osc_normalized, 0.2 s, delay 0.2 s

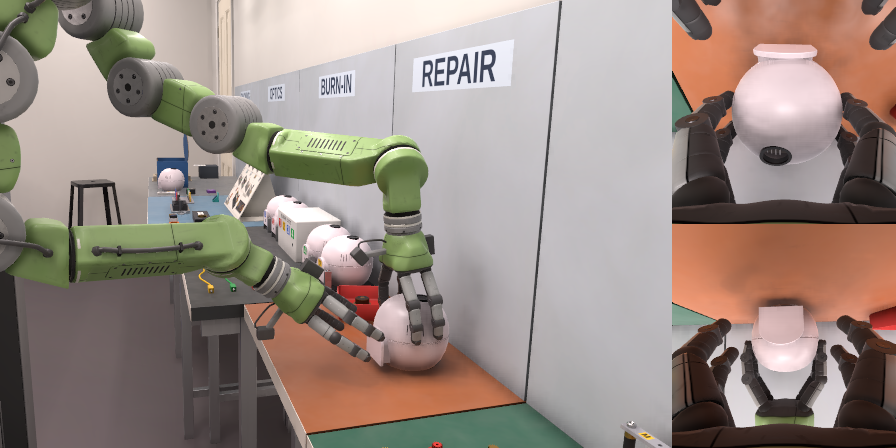R 466 -134 66, 82 1 -57, -2 100 0, 112, tips 18 -64 147, 18 64 147, -18 63 147, -18 -63 147. L 560 -135 76, 13 0 -99, -4 100 0, 107, tips 20 64 148, 18 -58 149, -18 -59 149, -18 65 147. Base. Camera 191 -974 402, 27 94 -19, 96 -27 2

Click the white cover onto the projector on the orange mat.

[0.002, -0.001, -0.001, 0.000, 0.000, 0.000, -0.78, 0.000, 0.000, 0.000, 0.000, 0.000, 0.000, 0.000, 0.000, 0.000, 0.000, 0.000, 0.000, 0.001, -0.001, 0.034, 0.000, 0.000, 0.000, -0.46, 0.000, 0.000, 0.000, 0.000, 0.000, 0.000, 0.000, 0.000, 0.000, 0.000, 0.000, 0.000, 0.000, 0.000, 0.000]
